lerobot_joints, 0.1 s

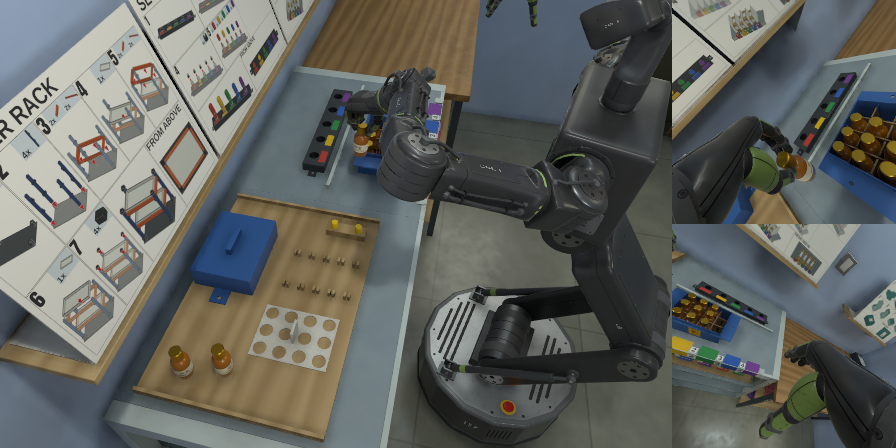R joints 48 99 -1 124 103 -93 34, 314 -373 1167, 0 0 -100, 100 0 0, 96, tips 15 -12 123, 21 106 124, 4 106 125, -13 107 122, -28 104 102. L joints 115 36 -109 112 63 -59 75, 522 71 1031, 15 -5 -99, -96 23 -15, 19, tips 15 -29 124, 24 -62 125, 6 -63 125, -10 -43 56, -22 -41 51. Torso joints 389. Base. Camera 112 956 1778, 32 -58 -75, -88 -48 0
{"right_j1.pos": 47.6, "right_j2.pos": 99.2, "right_j3.pos": -1.2, "right_j4.pos": 124.2, "right_j5.pos": 102.8, "right_j6.pos": -92.7, "right_j7.pos": 33.5, "right_grip.pos": 100, "right_thumb_x.pos": 15.0, "right_thumb_y.pos": -12.0, "right_thumb_z.pos": 123.1, "right_index_x.pos": 21.1, "right_index_y.pos": 105.6, "right_index_z.pos": 124.2, "right_middle_x.pos": 4.0, "right_middle_y.pos": 106.3, "right_middle_z.pos": 125.3, "right_ring_x.pos": -12.5, "right_ring_y.pos": 106.7, "right_ring_z.pos": 121.6, "right_little_x.pos": -28.1, "right_little_y.pos": 104.4, "right_little_z.pos": 102.2, "left_j1.pos": 115.1, "left_j2.pos": 35.7, "left_j3.pos": -108.7, "left_j4.pos": 112.3, "left_j5.pos": 63.1, "left_j6.pos": -59.4, "left_j7.pos": 75.0, "left_grip.pos": 19, "left_thumb_x.pos": 15.0, "left_thumb_y.pos": -28.7, "left_thumb_z.pos": 124.3, "left_index_x.pos": 23.6, "left_index_y.pos": -61.7, "left_index_z.pos": 124.9, "left_middle_x.pos": 6.3, "left_middle_y.pos": -63.0, "left_middle_z.pos": 124.9, "left_ring_x.pos": -10.3, "left_ring_y.pos": -43.2, "left_ring_z.pos": 56.1, "left_little_x.pos": -22.1, "left_little_y.pos": -41.3, "left_little_z.pos": 50.9, "t1.pos": 388.7, "forward.pos": 0.0, "left.pos": 0.0, "turn_left.pos": 0.0}

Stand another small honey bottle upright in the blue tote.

{"right_j1.pos": 47.7, "right_j2.pos": 99.1, "right_j3.pos": -1.2, "right_j4.pos": 124.2, "right_j5.pos": 102.8, "right_j6.pos": -92.8, "right_j7.pos": 33.6, "right_grip.pos": 100, "right_thumb_x.pos": 14.9, "right_thumb_y.pos": -12.0, "right_thumb_z.pos": 123.1, "right_index_x.pos": 21.1, "right_index_y.pos": 105.6, "right_index_z.pos": 124.3, "right_middle_x.pos": 3.9, "right_middle_y.pos": 106.3, "right_middle_z.pos": 125.3, "right_ring_x.pos": -12.6, "right_ring_y.pos": 106.7, "right_ring_z.pos": 121.6, "right_little_x.pos": -28.2, "right_little_y.pos": 104.3, "right_little_z.pos": 102.2, "left_j1.pos": 114.3, "left_j2.pos": 28.0, "left_j3.pos": -107.1, "left_j4.pos": 109.9, "left_j5.pos": 63.2, "left_j6.pos": -59.3, "left_j7.pos": 77.6, "left_grip.pos": 4, "left_thumb_x.pos": 15.5, "left_thumb_y.pos": -37.2, "left_thumb_z.pos": 122.3, "left_index_x.pos": 22.9, "left_index_y.pos": -59.4, "left_index_z.pos": 125.0, "left_middle_x.pos": 6.3, "left_middle_y.pos": -59.0, "left_middle_z.pos": 123.5, "left_ring_x.pos": -10.3, "left_ring_y.pos": -42.2, "left_ring_z.pos": 57.6, "left_little_x.pos": -21.1, "left_little_y.pos": -41.3, "left_little_z.pos": 52.4, "t1.pos": 388.7, "forward.pos": 0.0, "left.pos": 0.0, "turn_left.pos": 0.0}
